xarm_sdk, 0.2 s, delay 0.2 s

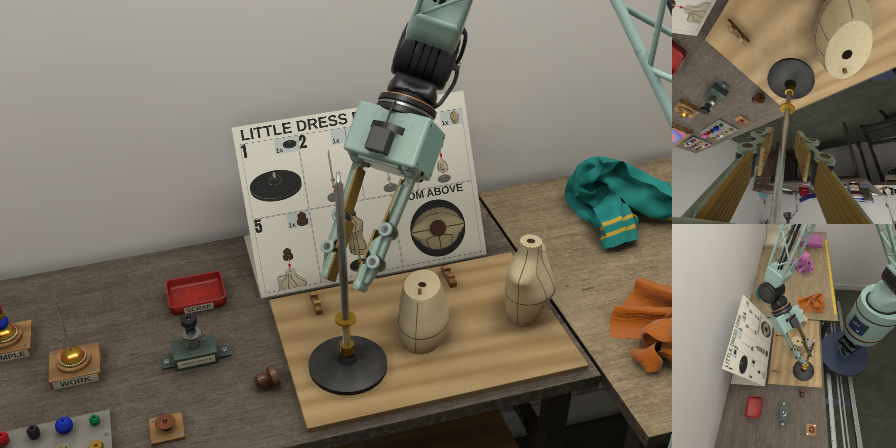R 628 34 197, -9 70 -71, -99 -14 -1, 40. Camera -20 800 1009, 53 -61 -59, -77 -63 -4
arm.set_servo_cartesian([628.4, 34.2, 197.5, -179.3, 45.1, -81.3])
arm.set_gripper_position(193)

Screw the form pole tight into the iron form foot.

arm.set_servo_cartesian([628.0, 36.1, 217.5, -178.9, 41.5, -75.7])
